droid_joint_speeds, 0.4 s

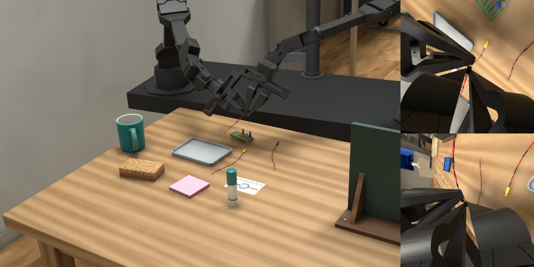R joints 40 35 75 63 44 155, 455 22 107, 4 84 -54, 47 -50 -73, 4. L joints 51 25 79 -21 40 71, 472 39 124, 55 -32 -77, -4 91 -40, 6. Camera 1861 679 791, -78 -45 -43, -47 88 -7

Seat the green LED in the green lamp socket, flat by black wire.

[0.00, 0.00, 0.00, 0.00, 0.03, 0.02, 1.00, 0.00, 0.00, 0.00, 0.00, 0.00, 0.00, 1.00]
